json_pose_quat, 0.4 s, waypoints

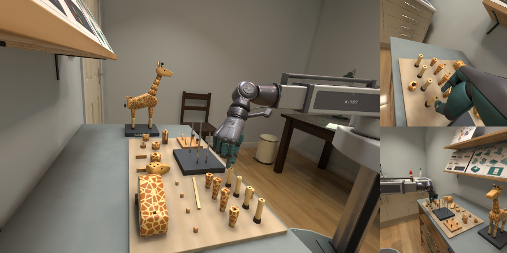R 620 203 95, -7 4 -100, 49 87 1, 9, tips 15 28 122, 15 67 123, 7 36 87, -9 31 78, -19 32 70. Camera 732 745 354, 4 -96 -28, -99 -7 10
{"arm": {"position": [0.620, 0.203, 0.095], "rotation": [0.037, -0.253, -0.967, -0.012], "gripper": 0.009, "thumb": [0.015, 0.028, 0.122], "index": [0.015, 0.067, 0.123], "middle": [0.007, 0.036, 0.087], "ring": [-0.009, 0.031, 0.078], "little": [-0.019, 0.032, 0.070]}}

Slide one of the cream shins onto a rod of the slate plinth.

{"arm": {"position": [0.617, 0.203, 0.073], "ring": [-0.009, 0.031, 0.077], "little": [-0.018, 0.032, 0.071]}}
